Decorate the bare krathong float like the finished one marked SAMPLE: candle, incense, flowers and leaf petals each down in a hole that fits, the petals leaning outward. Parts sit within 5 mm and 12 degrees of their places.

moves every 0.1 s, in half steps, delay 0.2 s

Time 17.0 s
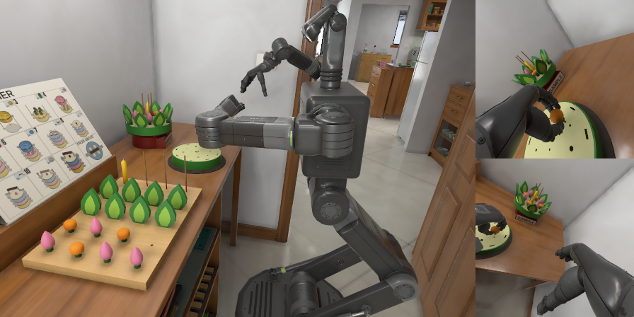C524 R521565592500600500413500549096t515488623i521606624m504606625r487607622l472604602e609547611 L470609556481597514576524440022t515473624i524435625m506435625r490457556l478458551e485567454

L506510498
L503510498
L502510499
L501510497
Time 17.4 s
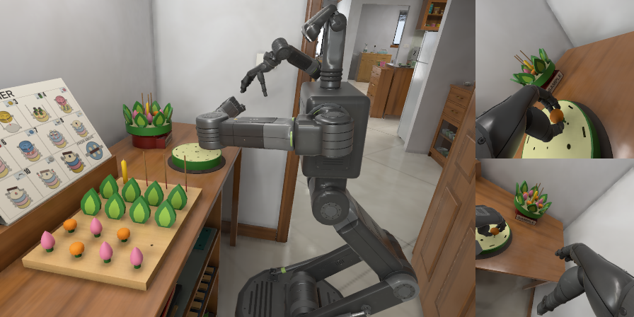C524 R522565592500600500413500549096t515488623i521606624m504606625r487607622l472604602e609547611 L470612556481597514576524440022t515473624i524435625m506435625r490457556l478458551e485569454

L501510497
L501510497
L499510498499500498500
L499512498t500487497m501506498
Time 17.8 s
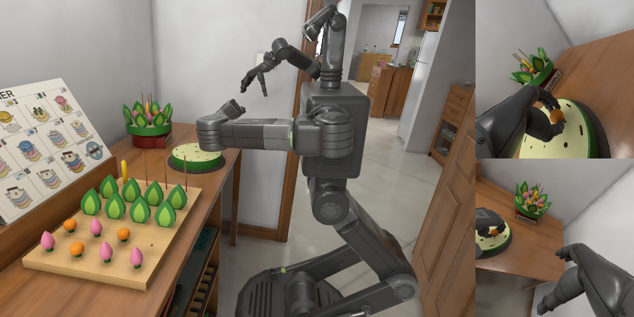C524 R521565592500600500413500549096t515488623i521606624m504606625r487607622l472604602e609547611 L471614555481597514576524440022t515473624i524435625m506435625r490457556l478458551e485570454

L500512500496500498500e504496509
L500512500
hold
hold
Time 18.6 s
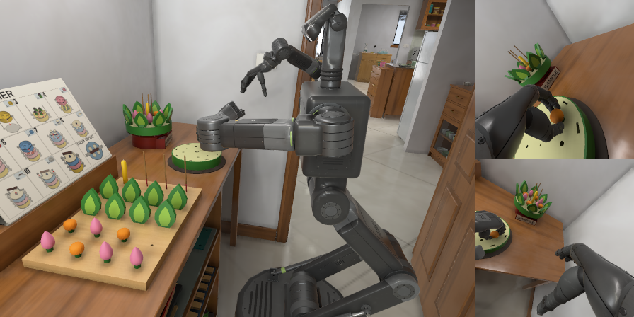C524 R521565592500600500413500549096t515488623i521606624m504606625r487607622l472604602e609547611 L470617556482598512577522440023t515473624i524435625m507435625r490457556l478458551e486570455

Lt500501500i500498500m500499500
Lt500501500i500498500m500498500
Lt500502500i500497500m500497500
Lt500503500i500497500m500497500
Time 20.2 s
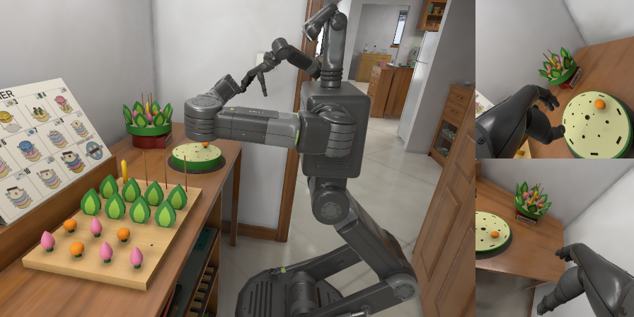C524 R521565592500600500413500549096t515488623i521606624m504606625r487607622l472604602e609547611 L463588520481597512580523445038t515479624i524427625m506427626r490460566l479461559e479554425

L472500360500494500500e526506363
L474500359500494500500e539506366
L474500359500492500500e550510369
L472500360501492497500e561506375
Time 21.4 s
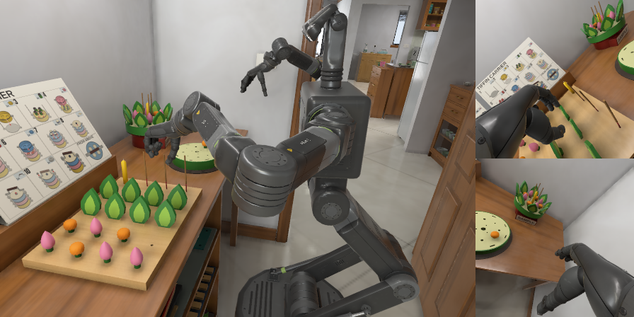C524 R522565592499600500413499549096t515488623i521606624m504606625r487607622l472604602e610547610 L446587437479597510587523456038t515479624i524427625m506427626r490460566l479461560e517557357

L470508364500492500500
L468532372
L468558387500494500500
L472586418
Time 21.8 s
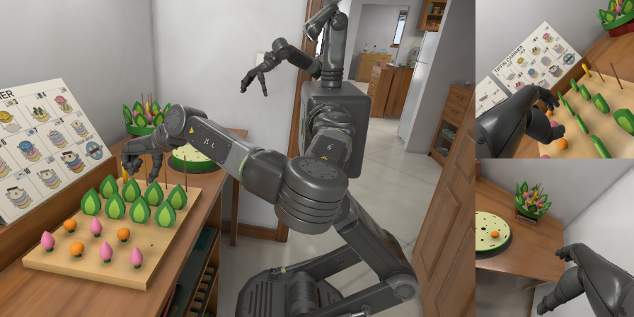C524 R522565591499600500413499549096t515488623i521606624m504606625r487607622l472604602e610546610 L441589413479597510588523460038t515479624i524427625m506427626r490460566l479461560e532557349

L477598451500496500500
L483584482
L491556497
L495526503
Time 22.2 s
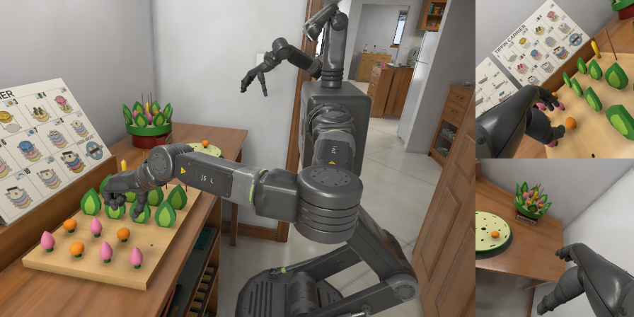C524 R522565591499600500413499549096t515488623i521606624m504606625r487607622l472604602e610546610 L436607401479597509590523462038t515479624i524427625m506427626r490460566l479461560e535560348

hold
hold
hold
hold
hold
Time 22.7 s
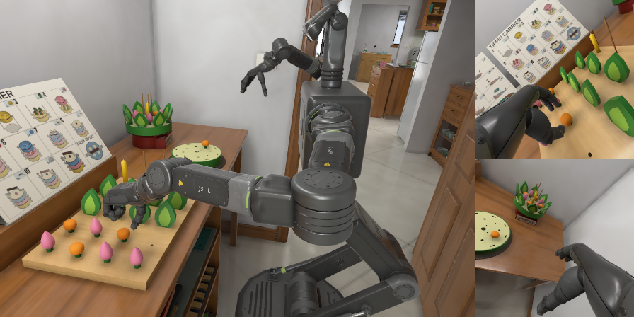C524 R522565591499600500413499549096t515488623i521606624m504606625r487607622l472604602e610546610 L436610402479597509590523462038t515479624i524427625m506427626r490460566l479461560e534560348

L497500502
hold
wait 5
L497514502
L493528504
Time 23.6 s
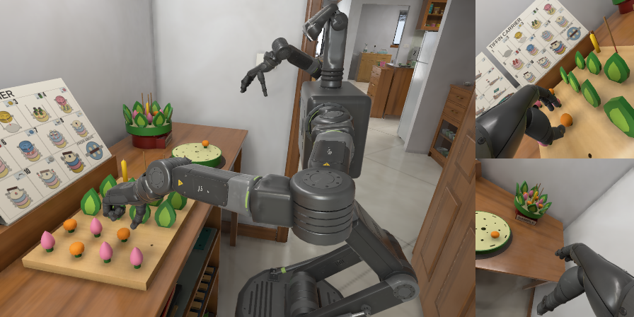C524 R522565591499600500413499549096t515488623i521606624m504606625r487607622l472604602e610546610 L435610402479597509590523462038t515479624i524427625m506427626r490460566l479461560e534560348

L492538506
L491540504
L491536504
L492532503t500497500i500502500m500503500
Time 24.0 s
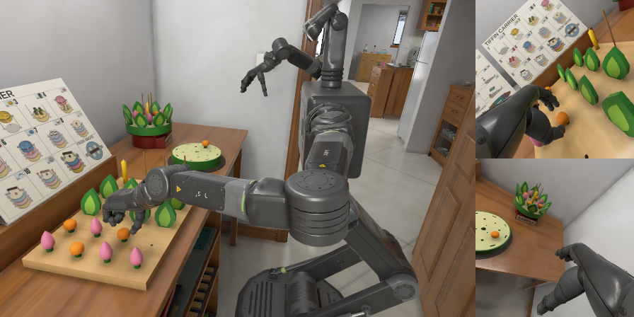C524 R522565591499600500413499549096t515488623i521606624m504606625r487607622l472604602e610546610 L434618403479597509590523462038t515479624i524427625m506427626r490460566l479461560e532562349

L495518503t500495500i500505500m500505500
L498508501m500505500
Lt500496500i500505500m500506500
Lt500496500i500505500m500506500
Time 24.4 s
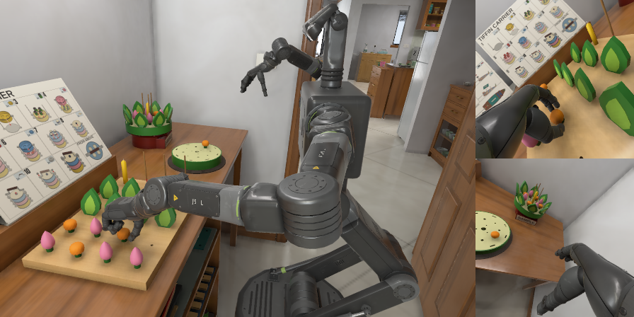C524 R522565591499600500413499549096t515488623i521606624m504606625r487607622l472604602e610546610 L433621403479597509589523462028t515475624i524431625m506432626r490460566l479461560e530563350

Lt500496500i500505500m500506500
Lt500501500i500505500m500500499
Lt500498500i499500500m500502499
Lt501491498i499502499m500505498r500500499l500500499
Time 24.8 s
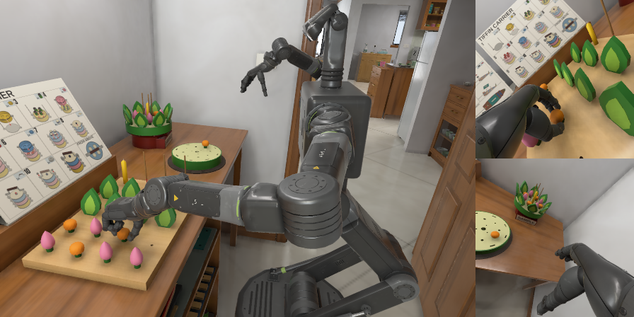C524 R522565591499600500413499549096t515488623i521606624m504606625r487607622l472604602e610546610 L433621403479597509589523462025t515475625i524436626m506435626r490460566l479461560e530563350

Lt501485497i499503499m500507498r500500497l501500497
L500494500t501488497
L498470501i500504499r500500497l501499497
L498440501i499505498r500500497l501500497
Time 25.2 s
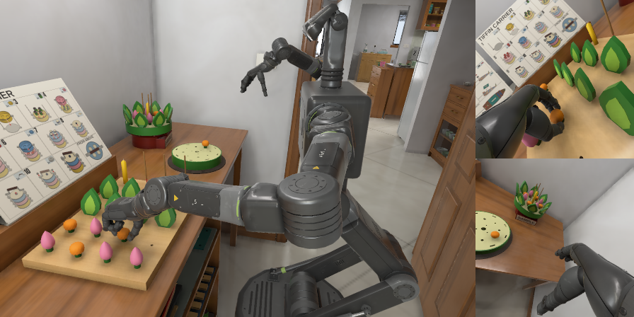C524 R522565591499600500413499549096t515488623i521606624m504606625r487607622l472604602e610546610 L433621403479597509590523462023t515473625i524435625m506435626r490460563l479461557e530563350

L499404506l500500498
L501378512i499505499r500500497l500500498
L502362528e491472501
L505368547t500489497r500500497l500499498
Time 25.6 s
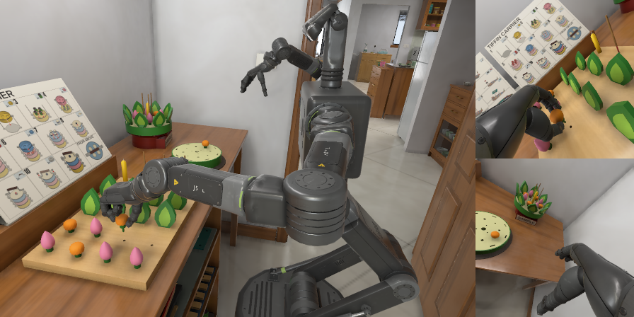C524 R522565591499600500413499549096t515488623i521606624m504606625r487607622l472604602e610546610 L433604404478597509590524462023t515473624i523435625m506435626r491460560l479461554e531560349

L508390577
L511420603
L511456625r499499499l500499499
L512486638t501487497m500507497
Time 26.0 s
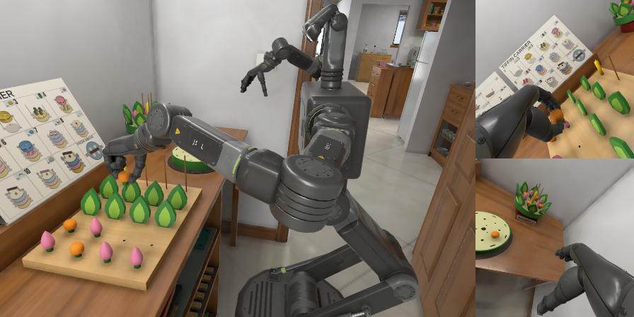C524 R522565591499600500413499549096t515488623i521606624m504606625r487607622l472604602e609547611 L435581421478597509590523462023t515473624i524436625m506435626r491460558l479460552e524556352

L514504640i499506498m500508497l500499499e418492554
L516510643t501486496r500499499l500499499e413492567
L515508641t501485496e412492577
L515510641r500499499e412494592
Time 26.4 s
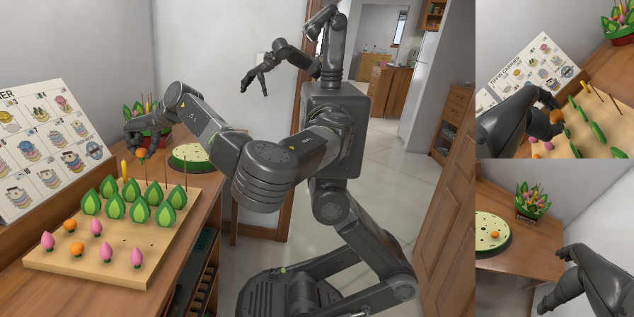C524 R522565592500600500413499549096t515488623i521606624m504606625r487607622l472604602e609547611 L438581445478597509590523462022t515473624i524436625m506435626r490459557l478458551e508554363

L515508641r500498499e418494597
L516510643e423494611
L515510639e431496617
L515508639501500502500e442496622
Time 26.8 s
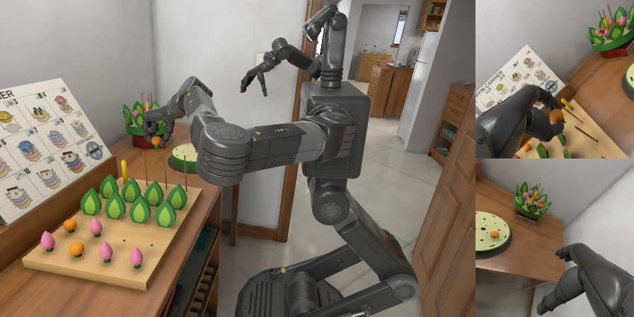C524 R521565592500600500413500549096t515488623i521606624m504606625r487607622l472604602e609547611 L442583478479597509590523462022t515473624i524436625m506435626r490457556l478458551e491553383

L517508638e452498630
L517508638e463496632
L517510638e474498635
L515508639e486498639
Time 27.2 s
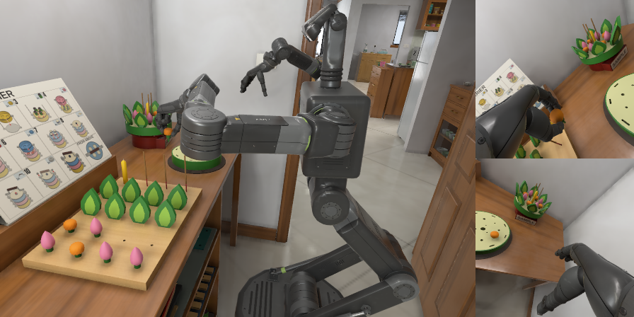C524 R521565592500600500413500549096t515488623i521606624m504606625r487607622l472604602e609547611 L445585503478597509590523462022t515473624i524436625m506435626r490457556l478458551e481552409

L517508638e498502638
L517514638e509504640
L515532632e519514634
L513550621e528526618
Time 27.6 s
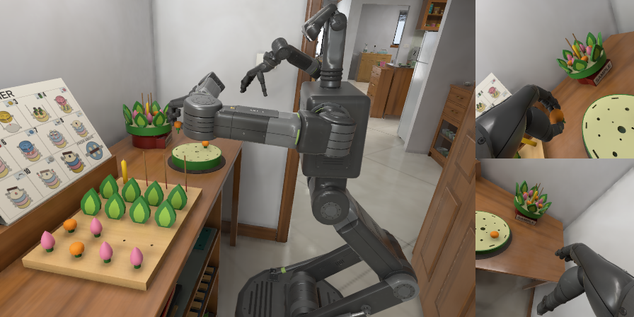C524 R521565592500600500413500549096t515488623i521606624m504606625r487607622l472604602e609547611 L448587531479597509590523462022t515473624i524436625m506435626r490457556l478458551e480552437

L510578592e528542592
L506592556
L502582525
L499556506
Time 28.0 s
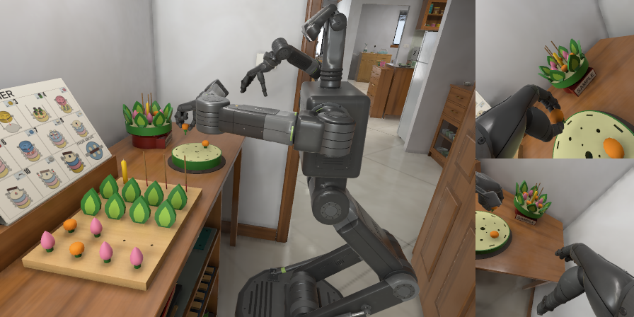C524 R522565592500600500413500549096t515488623i521606624m504606625r487607622l472604602e609547611 L450604552478597509590523462022t515473624i524436625m506435626r490457556l478458551e485559457

L499526498
hold
L501500497
hold
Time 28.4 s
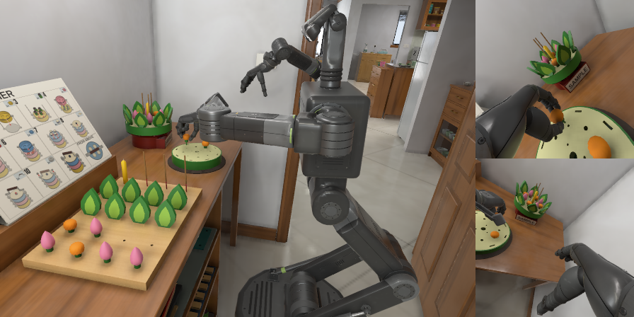C524 R521565592500600500413500549096t515488623i521606624m504606625r487607622l472604602e609547611 L450609552478597509589524462022t515473624i524436625m506435626r490457556l478458551e486564458

hold
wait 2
L501498494
hold
hold
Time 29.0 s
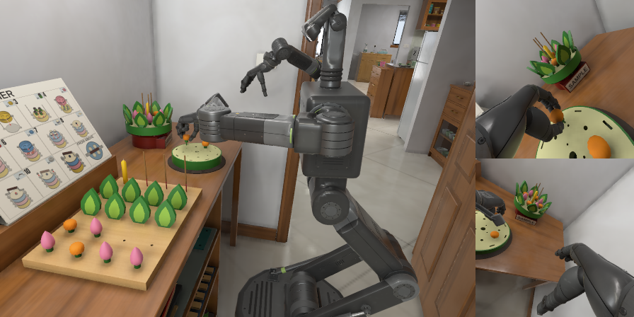C524 R521565592500600500413500549096t515488623i521606624m504606625r487607622l472604602e609547611 L450609552478597509589524462022t515473624i524436625m506435626r490457556l478458551e486564458

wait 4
Lt500486496
hold
L501502497
L502506499
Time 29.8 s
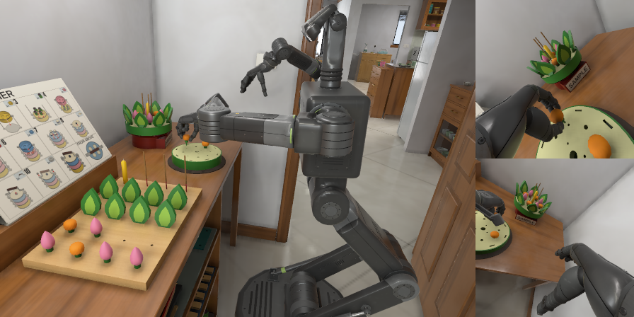C524 R521565592500600500413500549096t515488623i521606624m504606625r487607622l472604602e609547611 L450609552478597509589524462022t515473624i524436625m506435626r490457556l478458551e486564457

L502510499
L502510499
L501512497
L501512497
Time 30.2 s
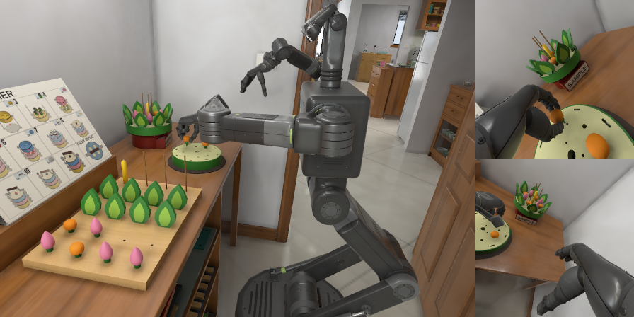C524 R521565592500600500413500549096t515488623i521606624m504606625r487607622l472604602e609547611 L451611552478597509589524462022t515473624i524436625m506435626r490457556l478458551e486565457

L501510497
L501510497
L499510498
L499512498502500499500
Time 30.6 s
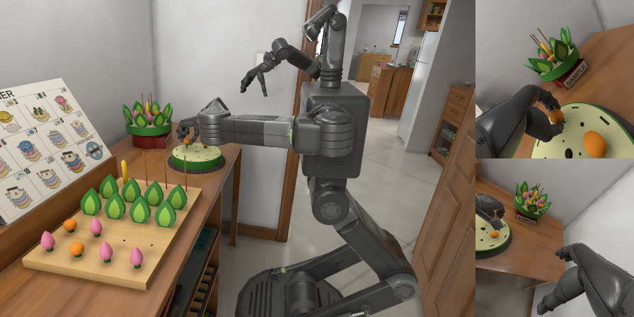C524 R521565592500600500413500549096t515488623i521606624m504606625r487607622l472604602e609547611 L451614552478597509589524462022t515473624i524436625m506435626r490457556l478458551e486567457

L501510497
L499510496502500499500
L501506497
hold
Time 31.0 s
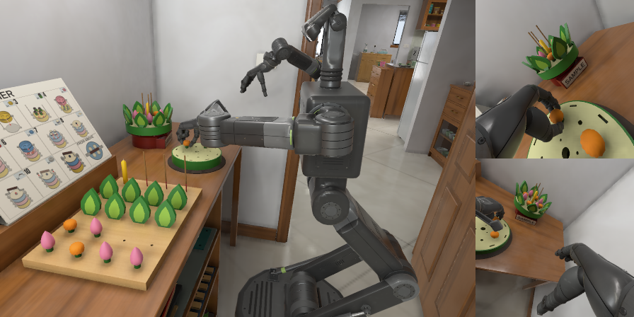C524 R521565592500600500413500549096t515488623i521606624m504606625r487607622l472604602e609547611 L451616552479597510590524462022t515473624i524436625m506435626r490457556l478458551e486568457

hold
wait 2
Lt500491498i500503499m500505499
L501496497t500499500i500501500m500501500
Lt500501500i500499500m500499500
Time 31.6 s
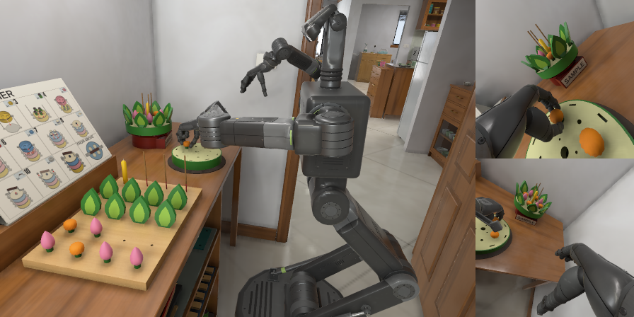C524 R521565592500600500413500549096t515488623i521606624m504606625r487607622l472604602e609547611 L451617552479597510590524462023t514473624i524436625m506435626r490457556l478458551e486569457

Lt500501500i500499500m500499500
Lt500502500i500498500m500498500
Lt500502500i500497500m500498500
Lt500503500i500497500m500497500
